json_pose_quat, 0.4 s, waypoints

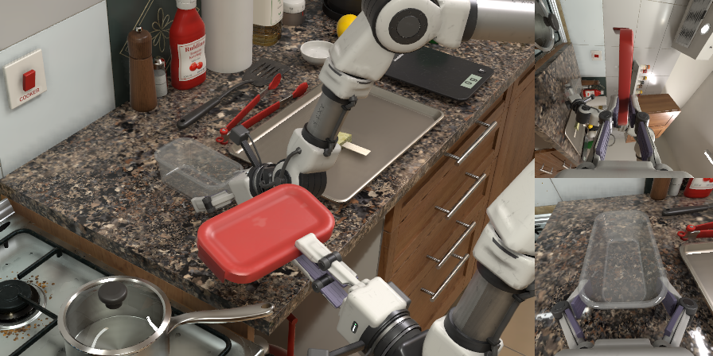R 696 -415 16, 53 -65 -54, -78 -63 0, 96. L 643 52 265, 49 -85 19, -9 17 98, 15. Camera 850 837 971, -16 -79 -59, -98 17 2
{"right": {"position": [0.696, -0.415, 0.016], "rotation": [0.205, 0.793, -0.377, 0.432], "gripper": 0.096}, "left": {"position": [0.643, 0.052, 0.265], "rotation": [0.746, 0.614, 0.166, 0.198], "gripper": 0.015}}

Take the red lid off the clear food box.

{"right": {"position": [0.696, -0.413, 0.017], "rotation": [0.205, 0.794, -0.376, 0.432]}, "left": {"rotation": [0.746, 0.613, 0.166, 0.198], "gripper": 0.000}}
